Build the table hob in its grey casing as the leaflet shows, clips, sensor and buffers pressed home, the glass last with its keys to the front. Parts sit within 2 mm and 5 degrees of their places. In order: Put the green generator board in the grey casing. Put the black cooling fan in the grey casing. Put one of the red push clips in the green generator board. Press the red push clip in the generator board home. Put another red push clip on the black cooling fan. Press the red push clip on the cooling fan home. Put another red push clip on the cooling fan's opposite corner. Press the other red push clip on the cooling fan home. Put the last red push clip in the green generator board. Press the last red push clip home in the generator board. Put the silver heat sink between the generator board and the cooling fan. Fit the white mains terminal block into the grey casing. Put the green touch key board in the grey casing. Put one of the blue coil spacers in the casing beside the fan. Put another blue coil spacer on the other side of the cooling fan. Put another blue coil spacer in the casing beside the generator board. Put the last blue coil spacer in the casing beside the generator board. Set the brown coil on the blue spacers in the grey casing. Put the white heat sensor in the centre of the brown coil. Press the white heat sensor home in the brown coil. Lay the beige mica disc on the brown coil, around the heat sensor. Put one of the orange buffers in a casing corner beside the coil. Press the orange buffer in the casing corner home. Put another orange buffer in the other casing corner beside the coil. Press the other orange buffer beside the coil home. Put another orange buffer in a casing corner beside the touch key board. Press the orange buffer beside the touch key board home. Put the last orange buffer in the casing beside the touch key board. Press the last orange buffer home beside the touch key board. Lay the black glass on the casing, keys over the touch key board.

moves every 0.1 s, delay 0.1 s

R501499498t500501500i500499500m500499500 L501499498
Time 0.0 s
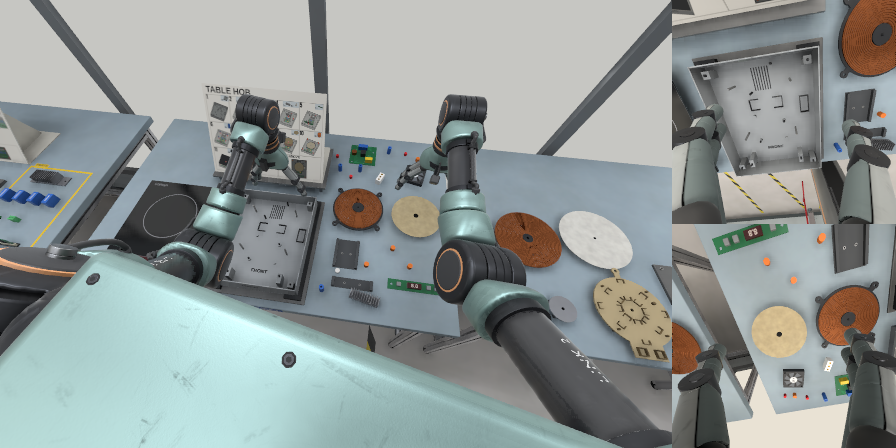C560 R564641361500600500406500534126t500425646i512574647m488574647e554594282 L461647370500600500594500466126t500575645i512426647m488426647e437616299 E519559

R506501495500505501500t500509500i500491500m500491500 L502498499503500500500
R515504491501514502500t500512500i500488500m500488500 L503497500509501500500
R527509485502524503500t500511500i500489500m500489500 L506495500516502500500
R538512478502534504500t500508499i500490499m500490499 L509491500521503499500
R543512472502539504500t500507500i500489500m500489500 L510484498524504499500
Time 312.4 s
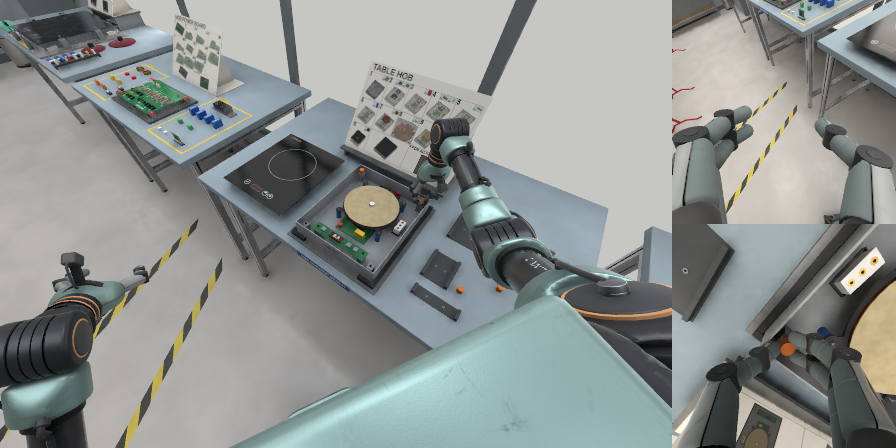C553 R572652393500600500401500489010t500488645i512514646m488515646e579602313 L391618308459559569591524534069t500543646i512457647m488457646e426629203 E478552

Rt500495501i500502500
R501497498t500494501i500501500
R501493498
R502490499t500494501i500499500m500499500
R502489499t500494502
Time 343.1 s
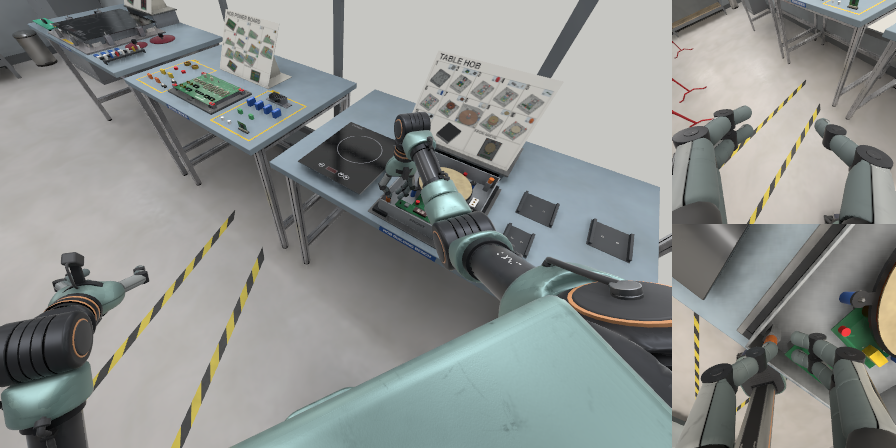C552 R549650397500600501599500513013t500485644i512515646m488516646e563602319 L391618309459559569591524534069t500543646i512457647m488457646e427629204 E478552

Rt500497502
R503511498t500495503
R504506498t500494504
R504501498t500493504
R503496498t500493504
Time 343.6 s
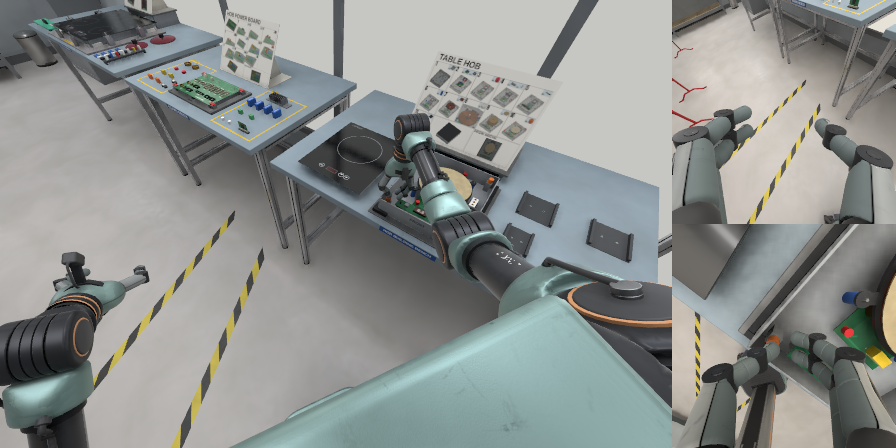C553 R549650397499600501599501513013t500485644i512515646m488516646e563602319 L391618309459559569591524534069t500543646i512457647m488457646e427629205 E478552

R501492498
R500492498
Rt500501499
Rt500503498
hold
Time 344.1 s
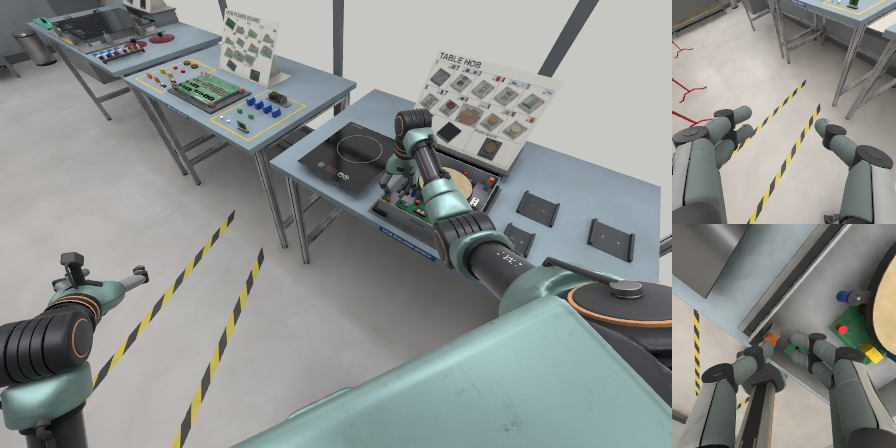C553 R549647396500600500599500513018t500480647i512515646m488516646e563602318 L391618309459559569591524534069t500543646i512457647m488457646e426629204 E478552

Rt500502499
hold
R499499499
R499499499
hold
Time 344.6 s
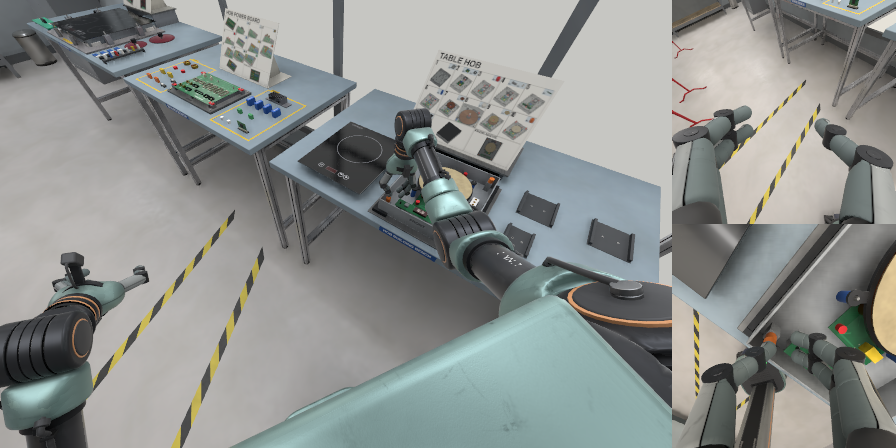C553 R549648396500600500599500512016t500483646i512515646m488516646e563602318 L391618308458559569591524534069t500543646i512457647m488457646e426629203 E478552

hold
R500501499
R500504499
R500505499
R500505499
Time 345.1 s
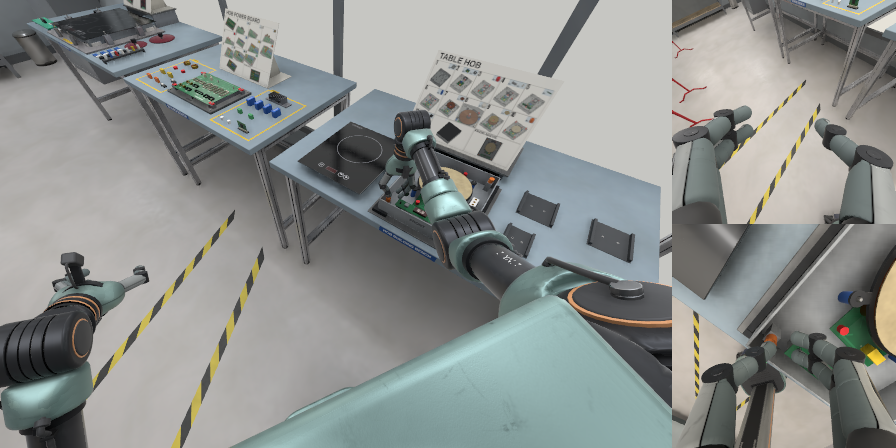C553 R549649396500600500599500512016t500483646i512515646m488516646e562602318 L391618308459559569591524534069t500543646i512457647m488457646e426629203 E478552

R500505499
R501507499
R501509499
R502511499
R502513499
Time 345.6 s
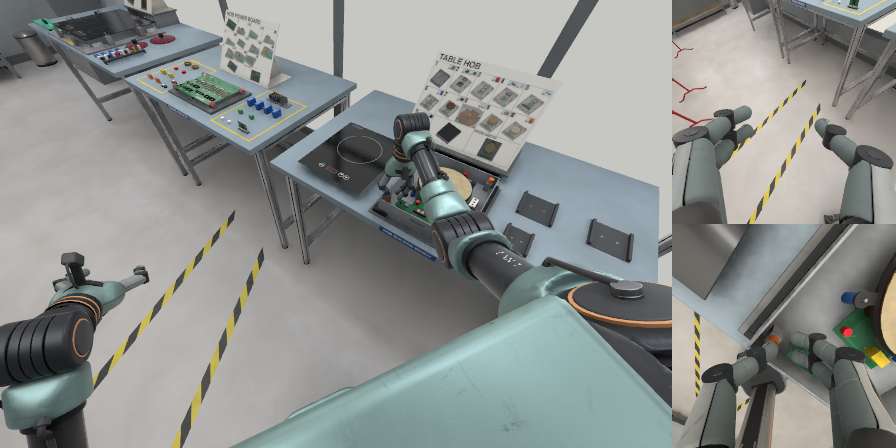C552 R549650397499600501599501513013t500485644i512515646m488516646e562602319 L391618309459559569591524534069t500543646i512457647m488457646e427629205 E478552

R503515499t500497502
Rt500496503
Rt500495503
R505509499t500494504
R505502499t500493504
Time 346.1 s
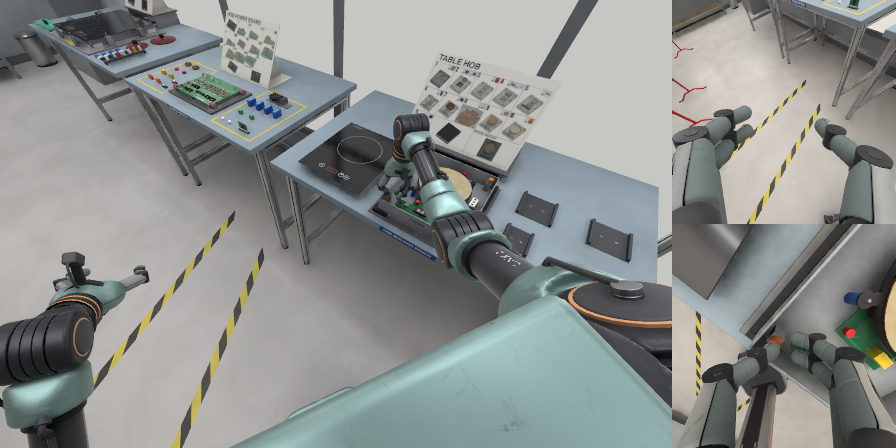C552 R549650397499600501599501513012t500486644i512515646m488516646e563602320 L391618309459559569591524534069t500543646i512457647m488457646e427629205 E478552

R504497499t500493504
R502493499t500494503
R500492498
Rt500501499
Rt500503498
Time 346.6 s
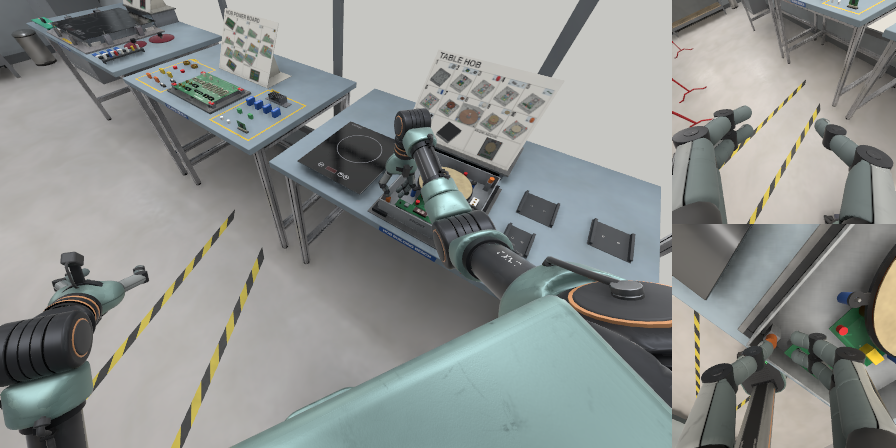C553 R549648396500600500599500513019t500479648i512515646m488516646e563602318 L391618308458559569591524534069t500543646i512457647m488457646e426629203 E478552

Rt500504498
R501498499t500498499i500504501m500504500
R500493499t500489499i500513500m500513500
R500488499t500480499i500521500m500520500
R500490499t500475500i500526500m500526500
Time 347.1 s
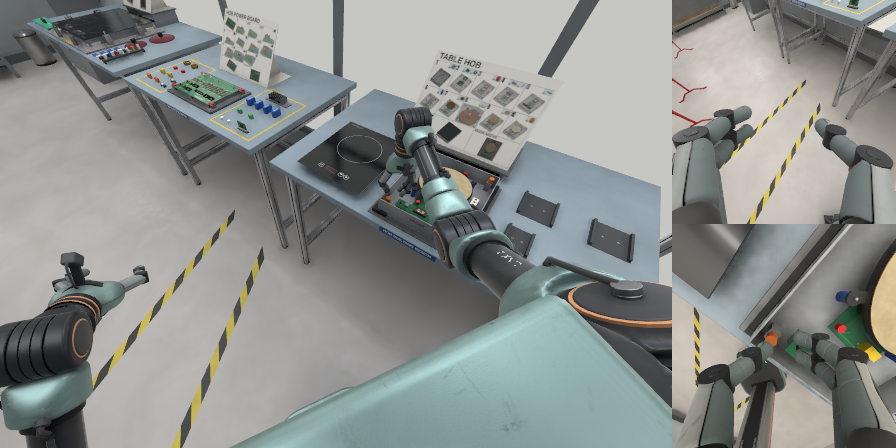C553 R549645396500600500599500513035t500473645i512525646m488525647e563601318 L391618308458559569591524534069t500543646i512457647m488457646e426629203 E478552

Rt500473500i500528500m500528500
Rt500475500i500526500m500526500
hold
hold
hold
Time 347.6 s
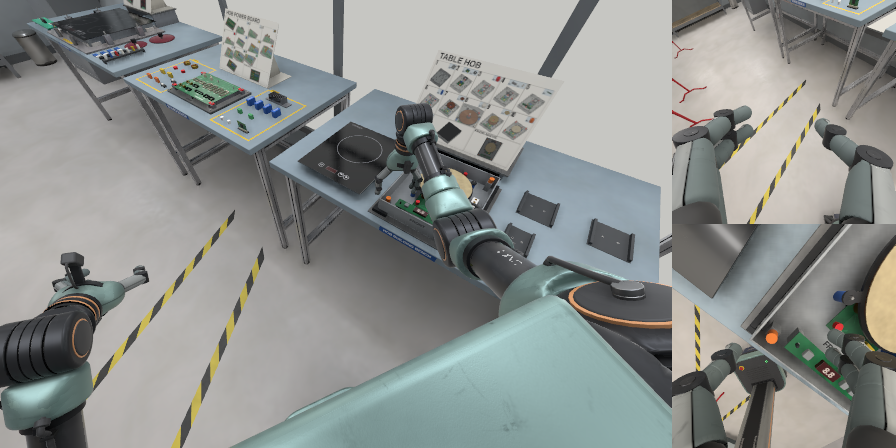C553 R549644396500600500599500512099t500441646i512558647m488557647e563601319 L391618308459559569591524534069t500543646i512457647m488457646e426629203 E478552

Rm500502500 B503503496
Rt500499500 B508507489
B514512481
B520517475
B525522468
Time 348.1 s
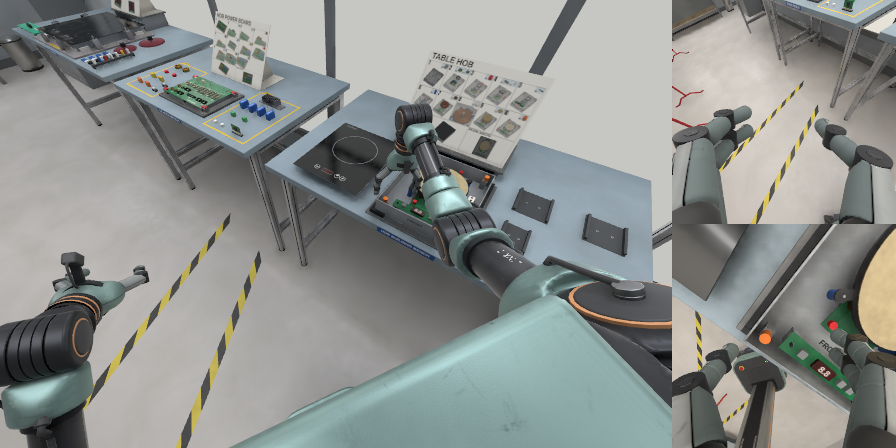C553 R549644396500600500599500512102t500440645i512559647m488559647e561601319 L390618309458559569591524534069t500543646i512457647m488457646e425629204 E478552

B530525461
B535529455
B540532449
B543535445
B546537441
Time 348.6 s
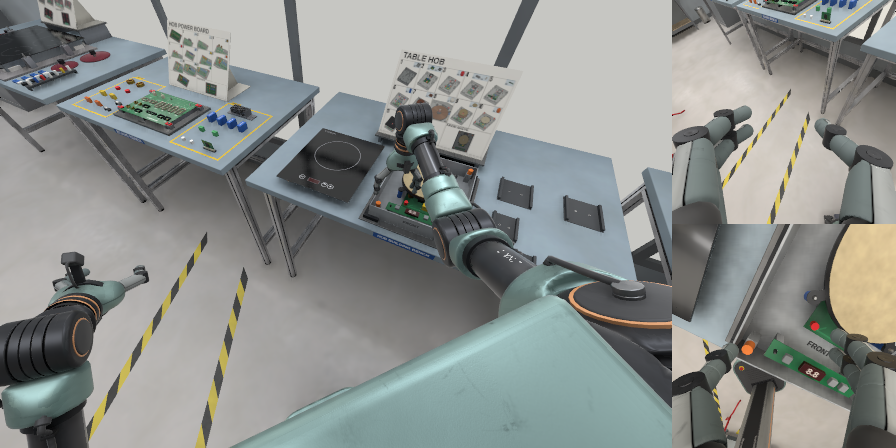C553 R549644396500600500599500512102t500440645i512559647m488559647e562601319 L391618309458559569591524534069t500543646i512457647m488457646e426629204 E478552

B549539437
B553542432
B555544429
B555544430
B556544430
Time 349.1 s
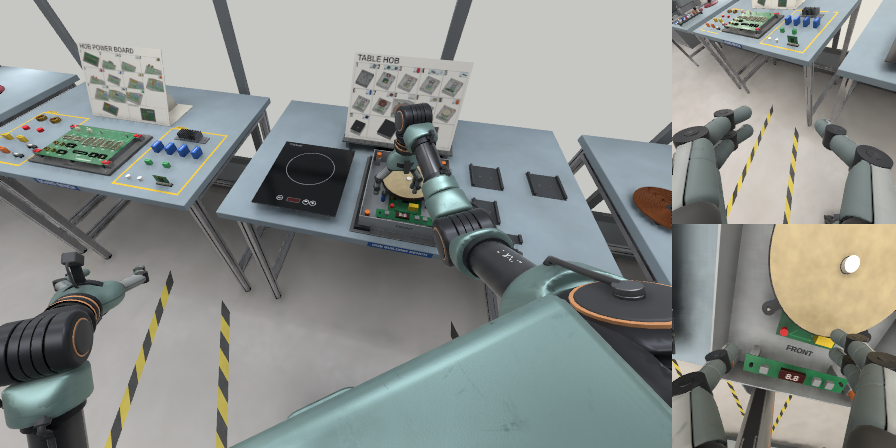C553 R549644396500600500599500512102t500440645i512559647m488559647e563601319 L391618309459559569591524534069t500543646i512457647m488457646e427629204 E478552

B558545427
B556543429
B555543430
B554542431
B550540435
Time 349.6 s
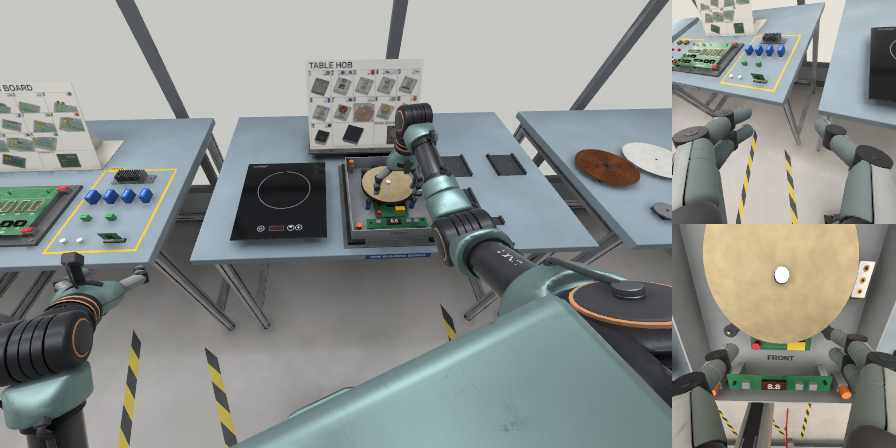C553 R549644396500600500599500512102t500440645i512559647m488559647e563601319 L391618309459559569591524534069t500543646i512457647m488457646e427629204 E478552

B548539438
B544536443
B541533447
B537530452
B531526459
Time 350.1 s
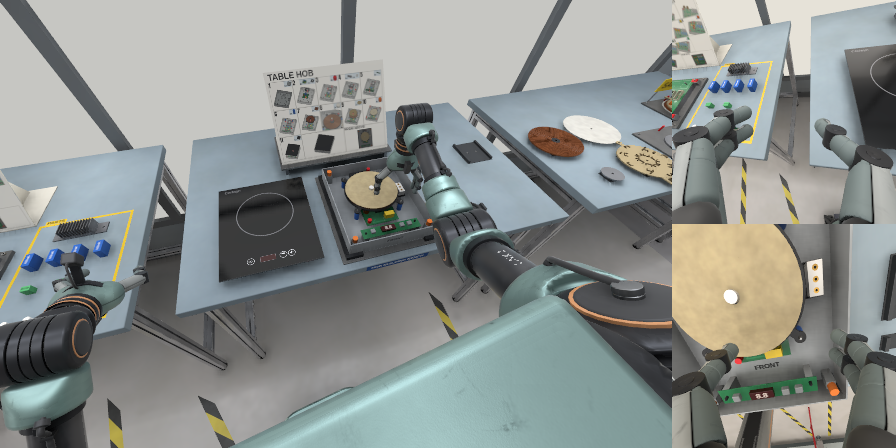C553 R549644396500600500599500512102t500440645i512559647m488559647e563601318 L391618308459559569591524534069t500543646i512457647m488457646e427629203 E478552

B527523466
B522519471
B515513479
B510509486
B505505493
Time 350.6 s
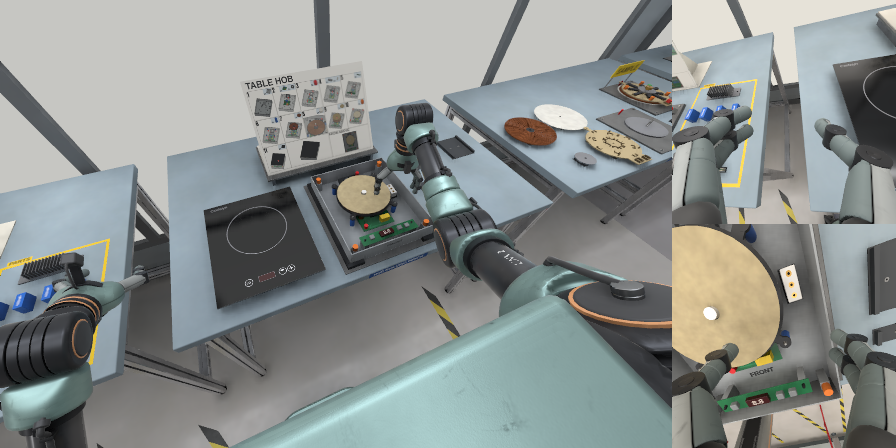C553 R549644395500600500599500513102t500440645i512559647m488559647e564601318 L391618308459559569591524534069t500543646i512457647m488457646e427629203 E478552

hold
hold
hold
hold
hold
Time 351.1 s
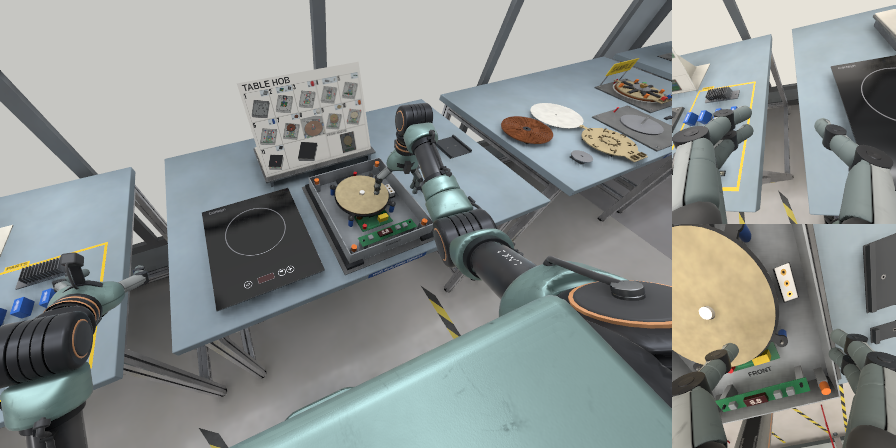C553 R549644396500600500599500512102t500440645i512559647m488559647e562601319 L391618309458559569591524534069t500543646i512457647m488457646e426629204 E478552

R490499496502493500500 L501504505498506498500t500506500i500495500m500494500
R479499492504484501500 L504509509496513497500t500515500i500486500m500486500
R468499488505476502500 L505513513495518496500t500516500i500485500m500484500
R462498486506472503500 L505517515494520495500
R459499485507469505500 L506518518492523495500
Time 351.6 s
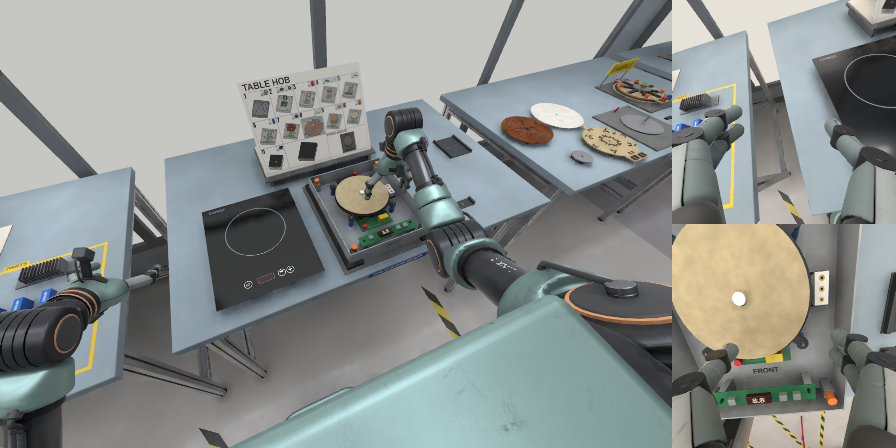C553 R537644392496600507590500544102t500440645i512559647m488559647e559607314 L394624315479566572597520510098t500558646i512443647m488443647e413625204 E478552

R458500486506467506500 L508519521491525495500
R458500486505467506500 L508519522491526495500i500499500
R458499487505467507500 L508519523490526496500
R457499486504466508500 L508520523490526498500
R457499486503467508500 L510520523490526499500
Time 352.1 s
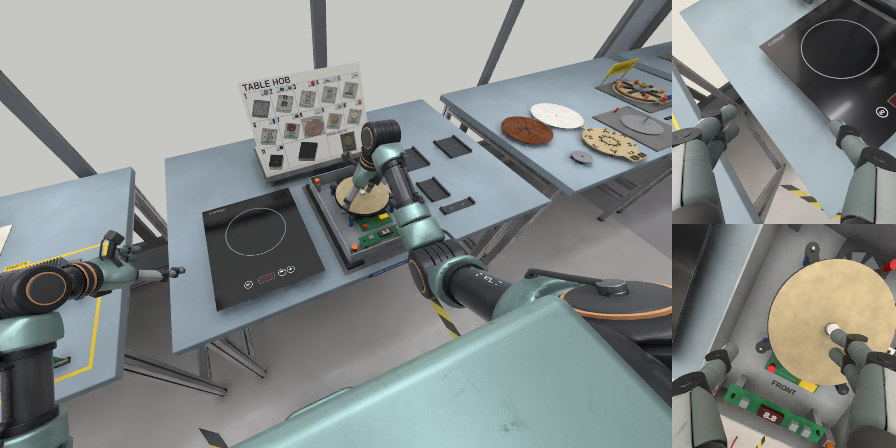C553 R513644385479597509547502588102t500440645i512559647m488559647e550613308 L399636327517579559591511460102t500560646i512441647m488441647e410622223 E478552

R458499487502468508500 L510520523490526500500
R458500487501467509500 L510519523490526501500
R458500487499466509500 L509519522490525502500
R460502488499468508500 L509518520491523503500
R466510489499473507500 L508518518492520503500
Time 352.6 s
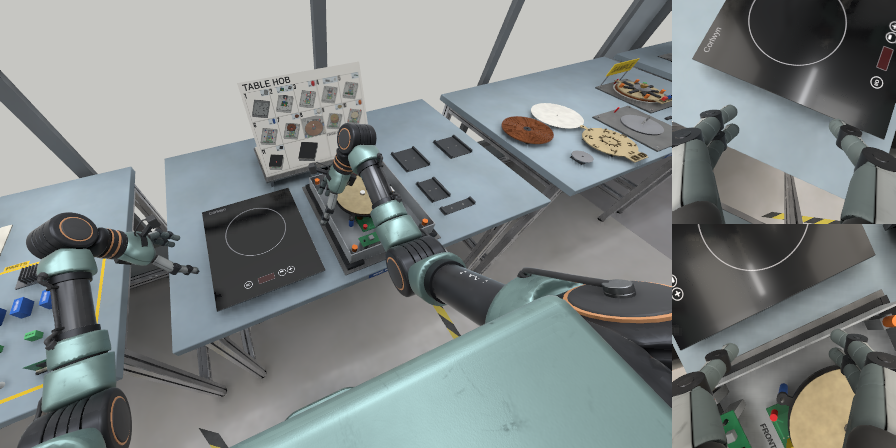C553 R489645378463593492487504599102t500440645i512559647m488559647e538608309 L404647338537588531563500422102t500560646i512441647m488441647e415615250 E478552

R475519491499481505500 L507517514494517503500
R488521495499490502500 L505514508496511503500
R496518497 L504512504498506502500
R501510499 L502507501499502501500
hold
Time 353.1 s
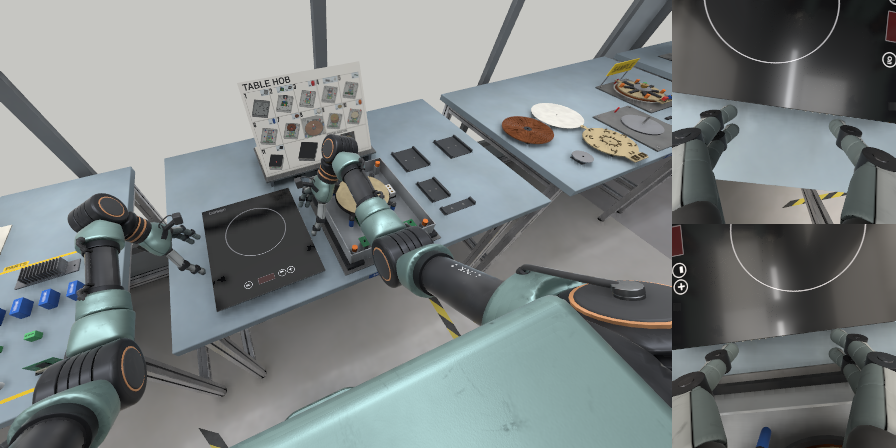C553 R482655375462591483468504595102t500440645i512559647m488559647e534606311 L406655343539591517547496412102t500560646i512441647m488441647e417608261 E478552

R501499499
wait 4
R501499498 L501498499
hold
hold
R501499499
